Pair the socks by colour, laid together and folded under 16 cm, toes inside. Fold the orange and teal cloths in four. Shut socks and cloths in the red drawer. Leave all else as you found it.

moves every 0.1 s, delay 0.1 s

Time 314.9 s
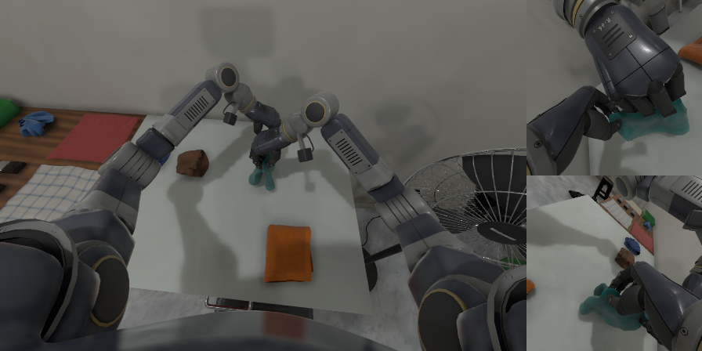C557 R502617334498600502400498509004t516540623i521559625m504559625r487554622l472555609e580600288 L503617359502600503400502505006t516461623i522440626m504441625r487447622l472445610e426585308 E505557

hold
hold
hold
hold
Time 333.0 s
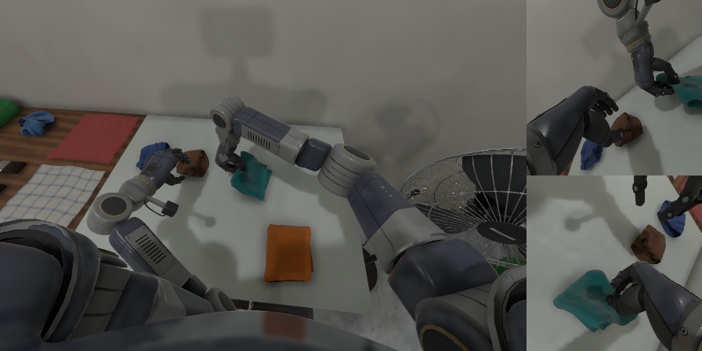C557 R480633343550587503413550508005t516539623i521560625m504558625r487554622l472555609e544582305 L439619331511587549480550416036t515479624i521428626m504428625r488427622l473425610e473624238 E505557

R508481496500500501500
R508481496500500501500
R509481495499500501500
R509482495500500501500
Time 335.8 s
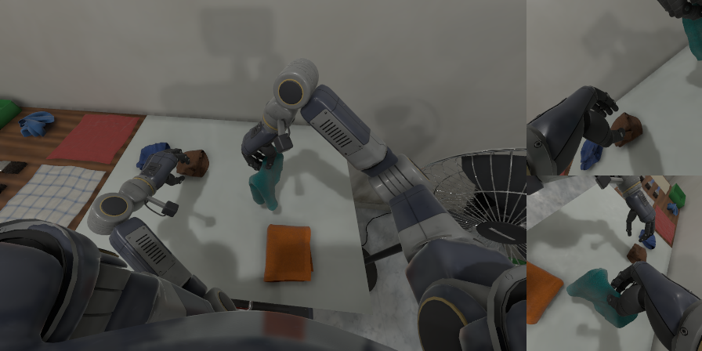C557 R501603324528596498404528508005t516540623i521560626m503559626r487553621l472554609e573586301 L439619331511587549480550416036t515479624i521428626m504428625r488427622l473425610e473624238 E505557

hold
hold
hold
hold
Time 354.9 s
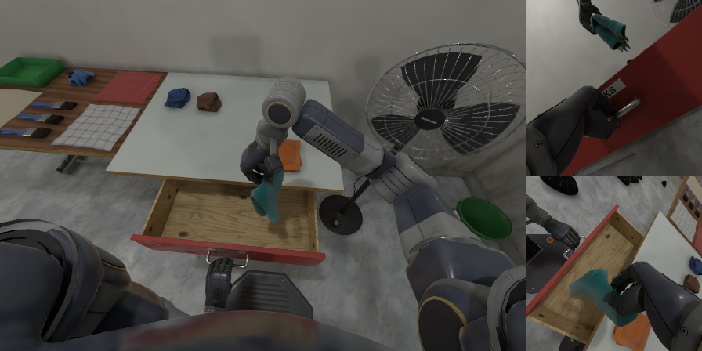C557 R502610317537593496408537507005t516539623i520560626m503558625r487553621l472554609e574585301 L471682274506567574493575434000t515458623i520447624m504449623r488446622l471442609e499603220 E505557

R500505497 Lt500499499
R500507497500500498500 Lt500500499i499498500m500498500r500498500l500498500
R500509497
R500510496500500498500t502522491 Lt500504500i499494500m500494500r500494500l500494500
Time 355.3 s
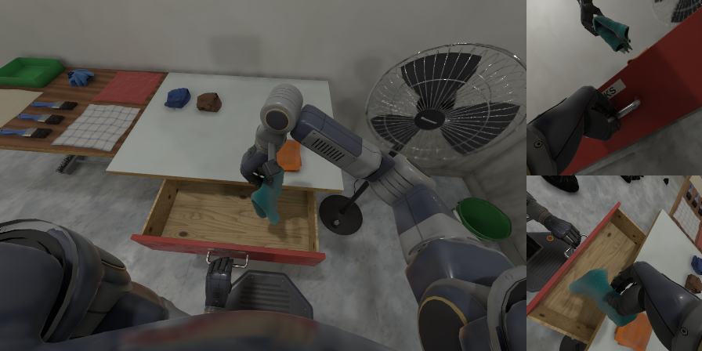C557 R502613316539592497408539508005t516539623i520560626m503558625r487553621l472554609e574586301 L471681274506567574494575434000t514461623i519445624m504446623r488445622l471440610e499603221 E505557

R500511496500500498500m501492497 Lt500506501i500494501m500492501r500492500l500494500
R500512496500500498500r500499500 Lt501515501i501488501m500486501r500488499l501490500
R500513496500500498500 Lt501508501i502495501m500493501r500494500l501496500
R500514497500500498500m501491496l500499500 L500498497t500508501i502493501m500493501r500493500l501494499
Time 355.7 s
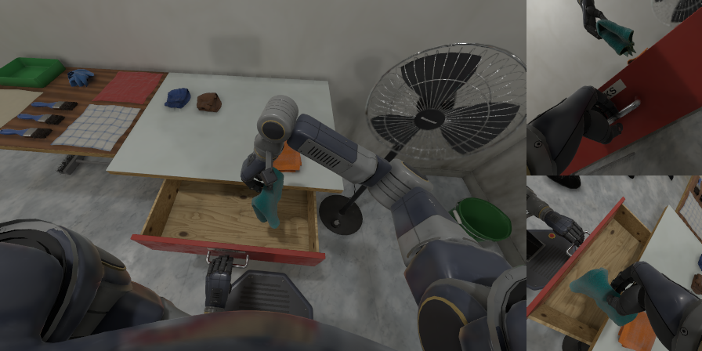C557 R502618315542591497409542507005t516539623i520560626m503558626r487552621l472554609e573588300 L471681274506567574494575434021t515471624i519435625m504435624r488434622l472431610e500603221 E505557

R499514497500500498500 L499496494i501495501m500496501
R499513497500500498500 L499494491t500503500l500497500
R500513497500500497500 L499492489
R500513497 L499489489t500501500e506495502
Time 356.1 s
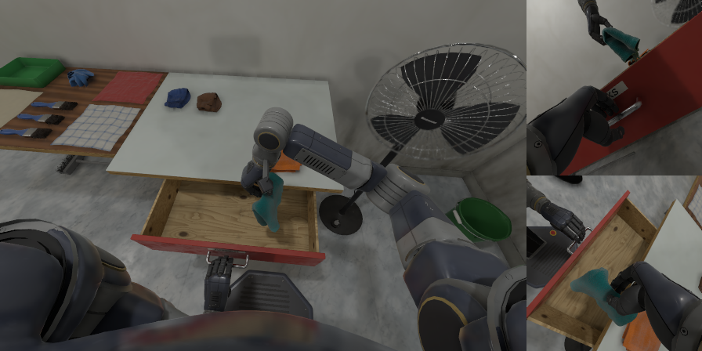C557 R502624314545589496411545507005t516539623i520560626m504558626r487552621l472553609e573591298 L471679271506567574494574433031t515476624i521430626m504430625r488429622l473427609e500602220 E505557

R500513498500500498500i500484494 L498488490t500504500i500497500m500496500r500497500l500497500e508496509
R500513499500500498500 L498486492499500500500t500504500i500496500r500496500l500496500e509496512
R500513499500500498500 L496483494l500497500e509493508
R500514499500500498500 L494480496499501500500t500502500
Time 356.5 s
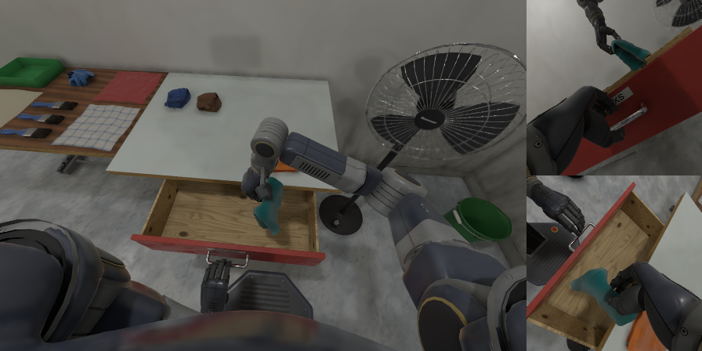C557 R503630314547588496412548507005t517539623i522560626m504558626r487552621l472553609e572593297 L470674268506568573494574433038t515479624i521427626m504427625r488426622l473424609e503599222 E505557

R500515498500500497500 L493477497498501500500m500499500
R499516498500500497500t501523490 L492474498497501500500
R499517499500500498500e498501500 L491473498497501500500
R499517499500500498500e498501500 L490474499498502500500
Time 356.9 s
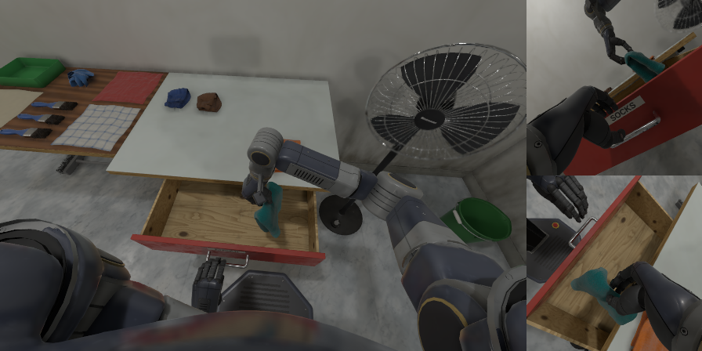C557 R503637313551586496414551507005t517539623i522559626m504558626r487552621l472553609e571595296 L467663267507570571493571430040t515481624i521426626m504425625r488425622l473423609e508594223 E505557

R500516499500500497500 L489476501498502500500t500504500i500496500m500496500r500496500l500496500
R500516499500500497500i498484494 L488478504498502500500t500505500i500495500m500495500r500495500l500495500
R500516499500500498500 L487480507
R499516499500500498500 L485481511499501501500
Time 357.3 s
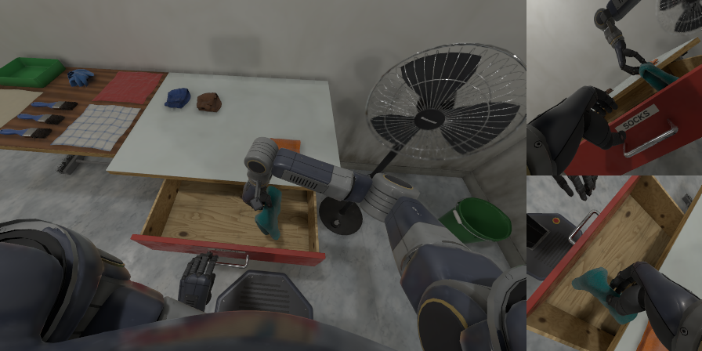C557 R503645313554584496417555507005t516539624i522559626m504558626r487552621l472553609e570596296 L462653268509573568491568428048t515484624i521422626m504421625r488421622l473419609e510590222 E505557

R500514499500500497500 L484481515498502501500
R500512499 L482482518498502500500
R499511499500500498500 L480482520498502500500
R499509499 L480482523498502501500
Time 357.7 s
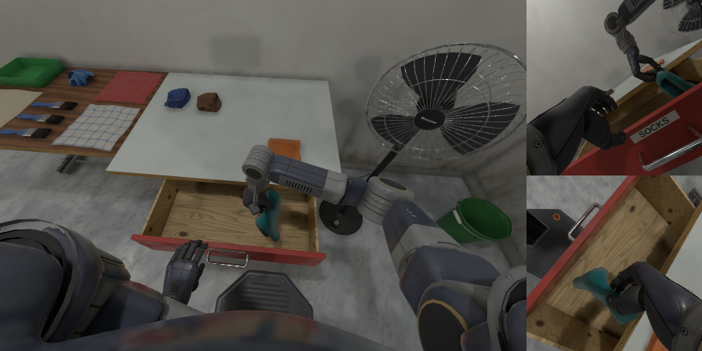C557 R503651313557582495418557507005t516539624i521559626m504557626r487552621l472553609e569597295 L455645275511575565488566426050t515485624i521421626m504420625r488420622l473418609e510591222 E505557

R500507499500500499500 L480483524499502501500
R500506499500500499500 L480483525499502500500
R500505499500500498500 L480483525498503500500
R500504499 L482484525498503501500
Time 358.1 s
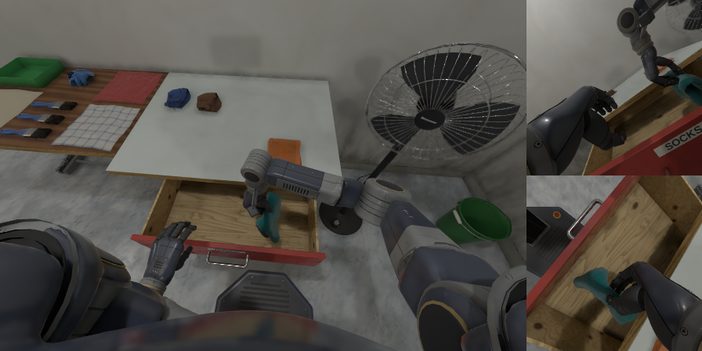C557 R503654313559581495419559507005t516539624i521559626m504557626r487552621l472553609e568598294 L446638286513577562485564424050t515485624i521421626m504420625r488420622l473418609e505597221 E505557

R499503499500500499500 L483484524498502501500t500504500i500496500m500497500r500496500l500496500
R499503499500500499500 L484484525497502501500t500505500i500495500m500495500r500495500l500495500
R500503500 L484483528497503501500e471527507
R500503500500500499500 L484483530497504501500
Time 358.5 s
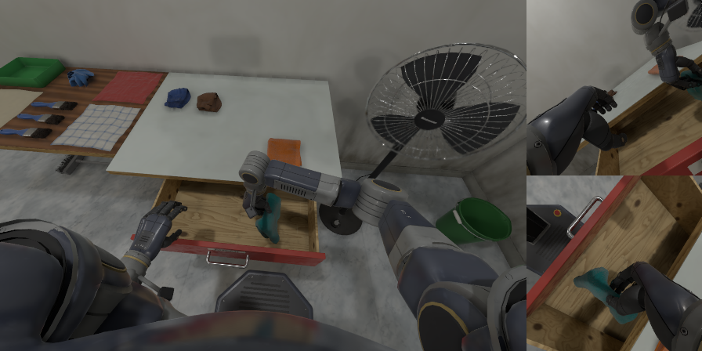C557 R503656313560580495421560507005t516538624i521559626m504557625r487552621l472553609e566599294 L439631297515580558481560422057t514489624i521417626m504417625r488417622l473414609e495607221 E505557

R500502499 L484483532496504501500
R500501499500500499500 L486484531496504501500
R500501499 L488485527497504501500
L491489520498503501500
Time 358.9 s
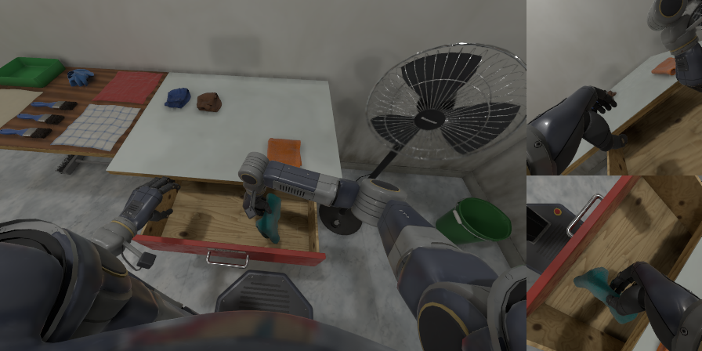C557 R503657313561579495421561507005t516538624i521559626m504557625r487552621l472553609e566599294 L433625311517584552475555420059t514490624i521416626m504416625r488416622l473413609e478620226 E505557

Rr500499500 L494493513
L498496505499500501500
hold
R501500499 L501499499
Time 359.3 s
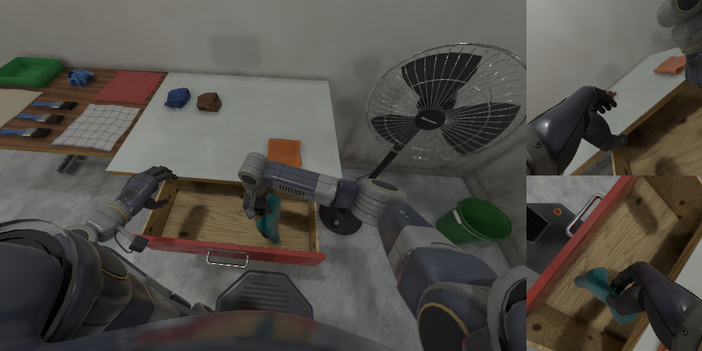C557 R503657313561579495421561507005t516538624i521559626m504557625r487551621l472553609e566599294 L430622316517585550473552419059t514490624i521416626m504416625r488416622l473413609e468624231 E505557

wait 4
L500500499
hold
hold
hold
R499502499
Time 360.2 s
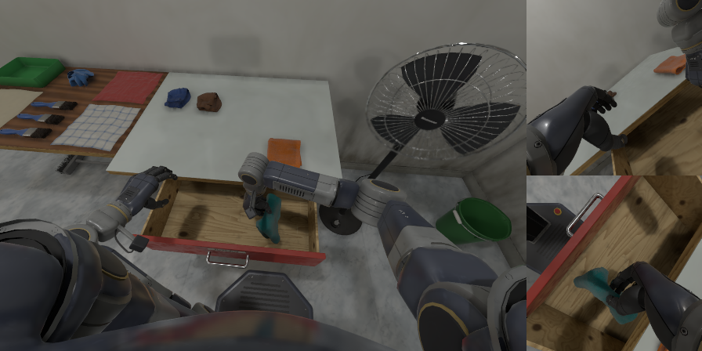C557 R503657313561579495421561507005t516538624i521559626m504557625r487551621l472553609e566599294 L430622316517585550473552419059t514490624i521416626m504416625r488416622l473413609e468624231 E505557

R498505499
R497509499
R496511499
R495512500
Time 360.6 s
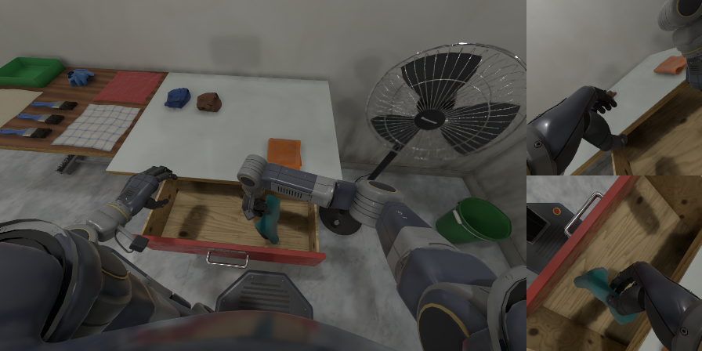C557 R502660313561579495421561507005t516538624i521559626m504557625r487551621l472553609e565600294 L430622316517585550473552419059t514490624i521416626m504416625r488416622l473413609e468624231 E505557

R494512500
R493510500
R492509500
R491508500
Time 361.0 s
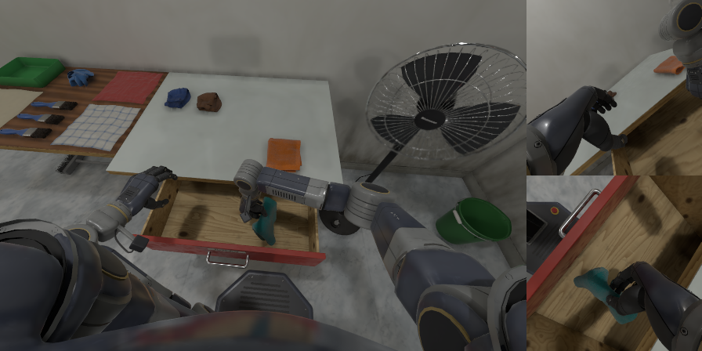C557 R499665313561579495421561507005t516538624i521559626m504557625r487551621l472553609e562601293 L430622316517585550473552419059t514490624i521416626m504416625r488416622l473413609e468624231 E505557

R490507500
R489507500
R489507500e487497503
R488507500e487496503
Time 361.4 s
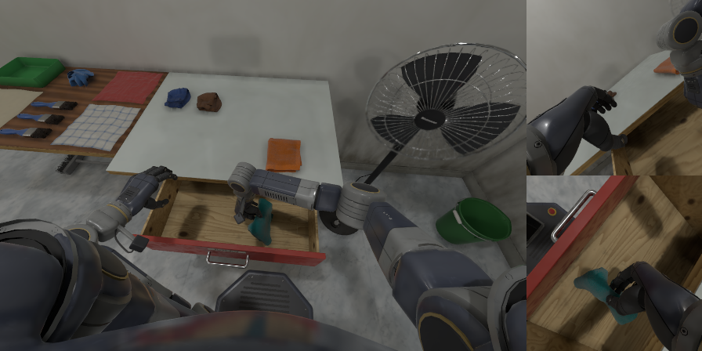C557 R495669314561579494421562507005t516538624i521559626m504557625r487551621l472553609e557601294 L430622316517585550473552419059t514490624i521416626m504416625r488416622l473413609e468624231 E505557

R488508501
R488509500
R489509500
R489510500501500501500
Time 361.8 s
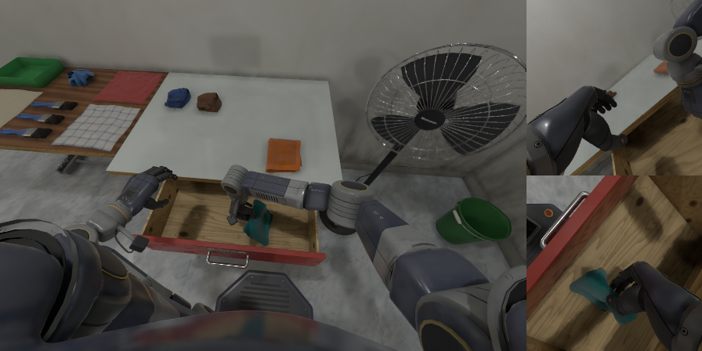C557 R489673314561579494421562507005t516538624i521559626m504557625r487551621l472553609e551600294 L430622316517585550473552419059t514490624i521416626m504416625r488416622l473413609e468624231 E505557

R489511500
R489511500500500502500
R488510500
R489510501501500502500
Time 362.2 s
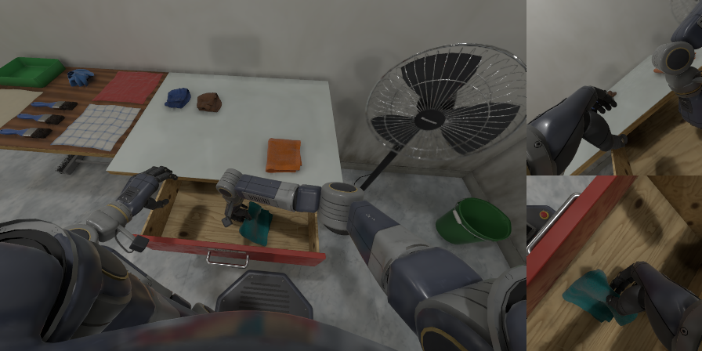C557 R484678315560580494420560507005t516538624i521559626m504557625r487551621l472553609e545601294 L430622316517585550473552419059t514490624i521416626m504416625r488416622l473413609e468624231 E505557

R489509501501500502500
R490509500
R490508500500500502500
R490508500500500503500
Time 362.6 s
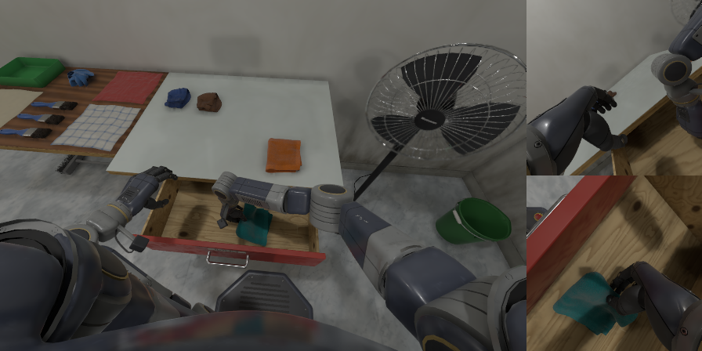C557 R479682315558581495419559507005t516539624i521559626m504557625r487551621l472553609e539601292 L430622316517585550473552419059t514490624i521416626m504416625r488416622l473413609e468624231 E505557

R490508500501500503500
R491507500501500503500
R492506500501500503500
R492506500
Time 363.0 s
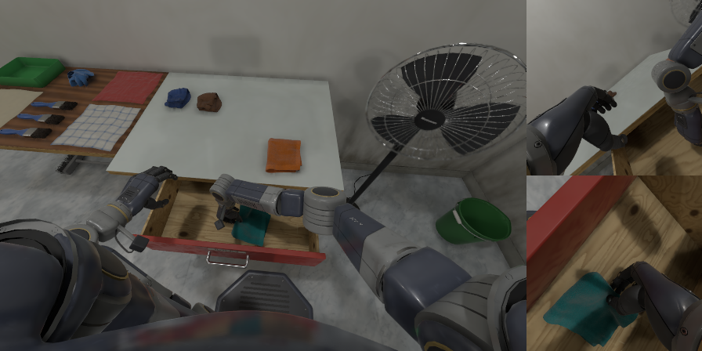C557 R474686316555584495417555507005t516539624i521559626m504557626r487551621l472553609e535601291 L430622316517585550473552419059t514490624i521416626m504416625r488416622l473413609e468624231 E505557

R493506500500500502500
R494505500500500503500
R495505500500500503500
R495505499
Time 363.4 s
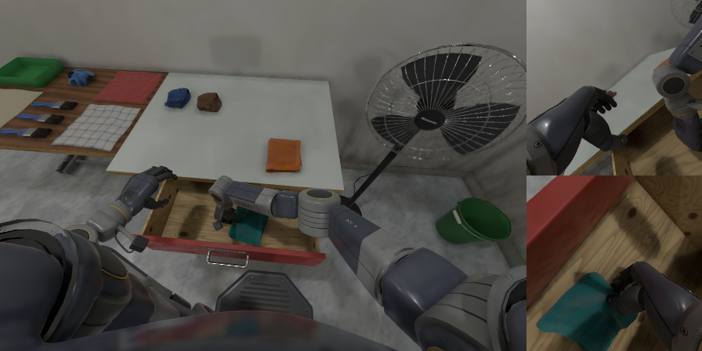C557 R471689316552585495415552507005t516539624i521559626m504557626r487551621l472553609e532601289 L430622316517585550473552419059t514490624i521416626m504416625r488416622l473413609e468624231 E505557

R495505500501500502500
R497503500
R498502499
R499501499500500501500
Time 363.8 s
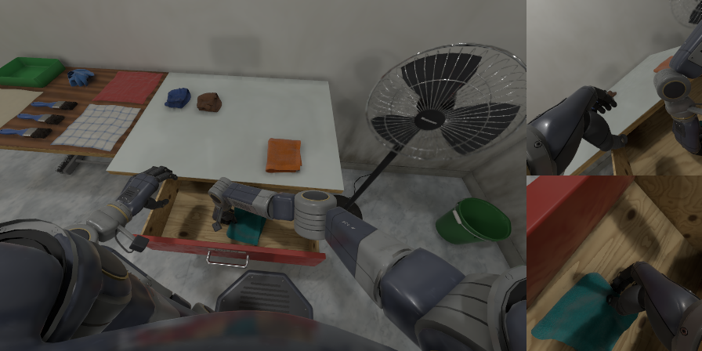C557 R469691316550586496414551508005t516539624i521559626m504558626r487551621l472553609e530601288 L430622316517585550473552419059t514490624i521416626m504416625r488416622l473413609e468624231 E505557

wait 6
R501499500
hold
hold
hold
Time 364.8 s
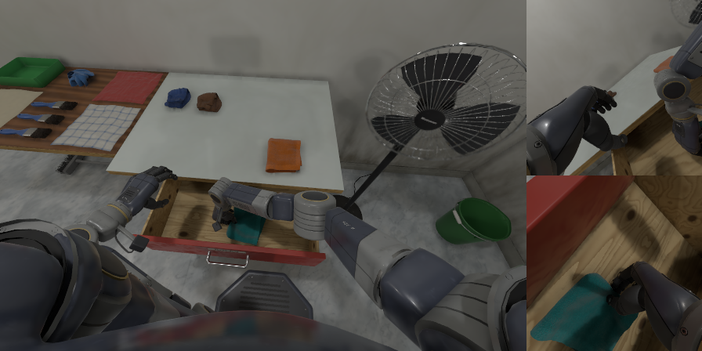C557 R469691316550587496414550507005t516539624i521559626m504558626r487551621l472553609e529601288 L430622316517585550473552419059t514490624i521416626m504416625r488416622l473413609e468624231 E505557

R498502499t501521492i499485495m501492497l500501500
R495504499t500510496i499492497m501497498r500504500l500505500
R495502499500500502500t499497500i500500499m500502499r501508500l500507500
R497501500501500504500t499494500i500501499m500502499r501508500l500506500
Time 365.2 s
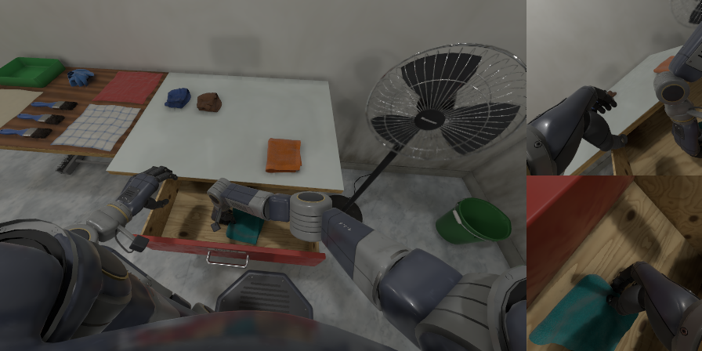C557 R467692316550587496414550507006t516538624i521560626m504558626r487553621l472556609e527601287 L430622316517585550473552419059t514490624i521416626m504416625r488416622l473413609e468624231 E505557

R498501500501500507500t499490500i500505499m500507499r500509500l499510500
R499500500501500508500t499492501i500504500m500505500l500506500
R499499499501500509500t499489500i500507500m500507500r500508500l501508500
R499498499501500509500t499491500l501505500
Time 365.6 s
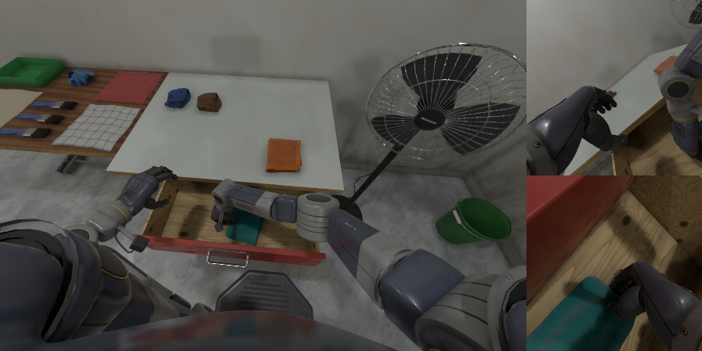C557 R466692316541591497409541508021t515528624i521565625m504565625r487564621l472566609e531603287 L430622316517585550473552419059t514490624i521416626m504416625r488416622l473413609e468624231 E505557

R499499499501500509500t500490500i500505500m500505500r500507500l500507500
R498499499501500508500t500492500i500504500m500504500l500505500e514504501
R498499499500500507500t500491500i500505500m500506500r500506500l500506500
R498498500500500506500t501493500i500505500m500505500r500505500l500505500
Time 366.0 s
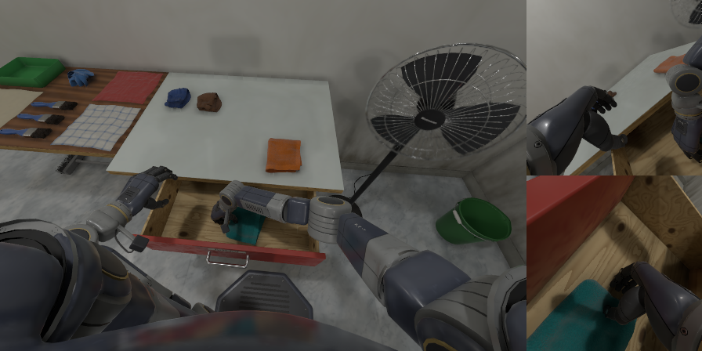C557 R464692316529596498405529508038t514518624i521571625m504571625r487571621l472573609e539606287 L430622316517585550473553419059t514490624i521416626m504416625r488416622l473413609e468624231 E505557

R500495500500500504500t501494500i500505500m500505500r500505500l500505500
R500490499i500503500
R501486499500500502500t500503500m500501500r500501500
R501482499t500506500
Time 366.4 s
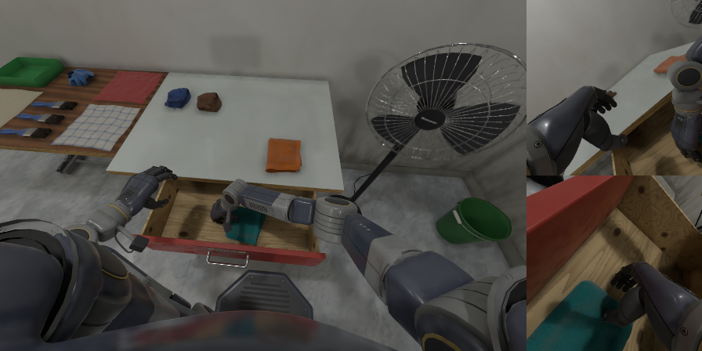C557 R464689316524597498403524508051t515511624i521576625m504576625r487577621l472579610e542607287 L430622316517585550473552419059t514490624i521416626m504416625r488416622l473413609e468624231 E505557

R502480499500500501500
R503478499
R505475499
R507473499500500501500
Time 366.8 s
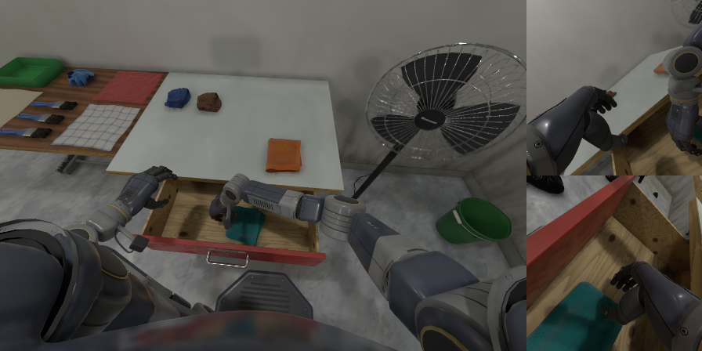C557 R464680316522598498403522508045t515517624i521576625m504576625r487577621l472579610e547607288 L430622316517585550473552419059t514490624i521416626m504416625r488416622l473413609e468624231 E505557

R508471499
R509470499
R510469500
R510470500500500500500e514493506
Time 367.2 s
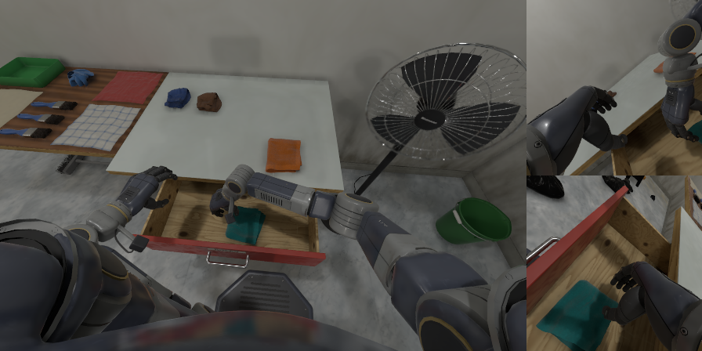C557 R468668316521598498403521508045t515517624i521576625m504576625r487577621l472579610e554606289 L430622316517585550473553419059t514490624i521416626m504416625r488416622l473413609e468624231 E505557

R510471500
R510473500500500500500
R506483500
hold
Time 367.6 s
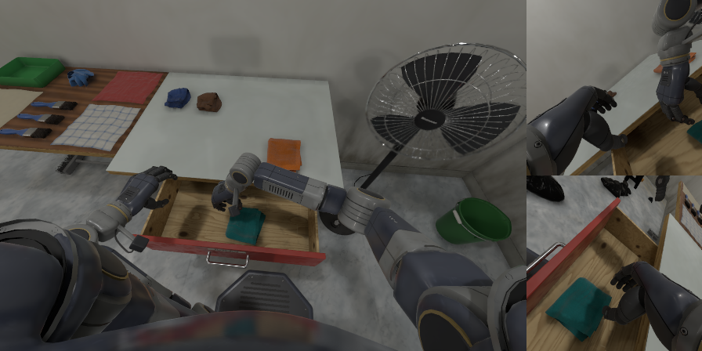C557 R472656317520598499402520509045t515517624i521576625m504576625r487577621l472579610e559603291 L430622316517585550473552419059t514490624i521416626m504416625r488416622l473413609e468624231 E505557

hold
hold
R505487501
R510475504
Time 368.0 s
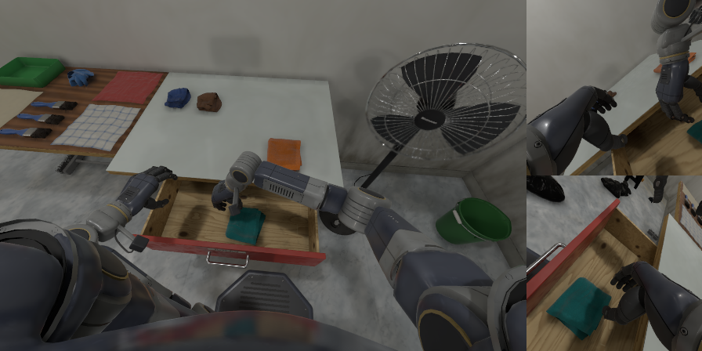C557 R472655317521598498403521508045t515517624i521576625m504576625r487577621l472579610e559603292 L430622316517585550473552419059t514490624i521416626m504416625r488416622l473413609e468624231 E505557

R512469507501500500500
R513470508
R513472510501499500500e509487509
R514474512
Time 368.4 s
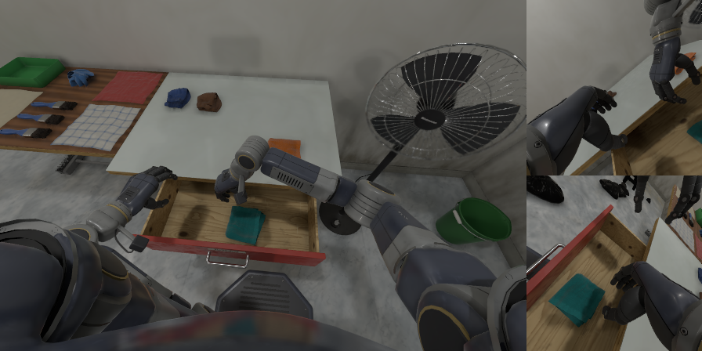C557 R477642320521598499402521508045t515517624i521576625m504576625r487577621l472579610e563600294 L430622316517585550473552419059t514490624i521416626m504416625r488416622l473413609e468624231 E505557

R514479514502500500500
R514485515
R515491517501500499500
R516494520502499499500
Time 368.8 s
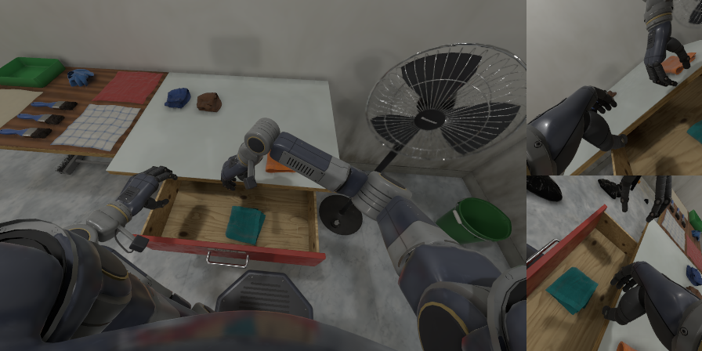C557 R483634327521598502402520509045t515517624i521576625m504576625r487577621l472579610e567596296 L430622316517585550473552419059t514490624i521416626m504416625r488416622l473413609e468624231 E505557

R517496524
R519497527502500500500
R520496530502500500500
R519496531502499500500
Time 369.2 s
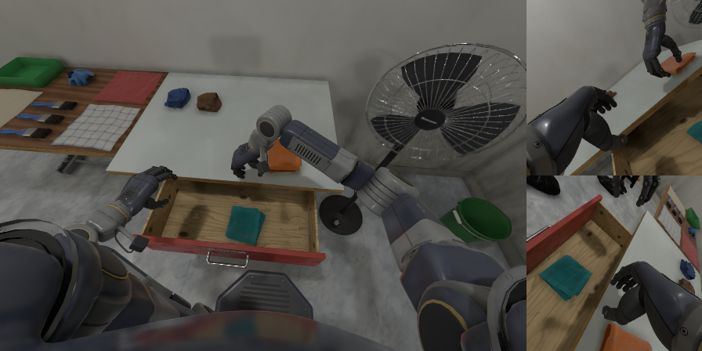C557 R491633338521598504403521508045t515517624i521576625m504576625r487577621l472579610e569593297 L430622316517585550473552419059t514490624i521416626m504416625r488416622l473413609e468624231 E505557

R518498531502499500500e503489506
R517498530503500500500
R515498527
R512499525502500500500
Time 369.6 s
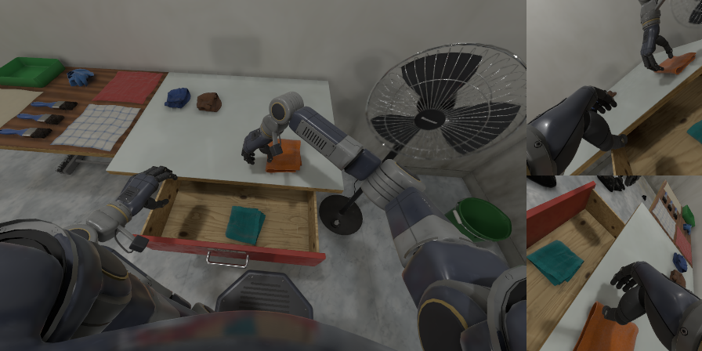C557 R498632352521597507402521508045t515517624i521576625m504576625r487577621l472579610e571589300 L430622316517585550473552419059t514490624i521416626m504416625r488416622l473413609e468624231 E505557

R509501523502499500500
R507503522502499499500
R507507521502500499500
R507509520
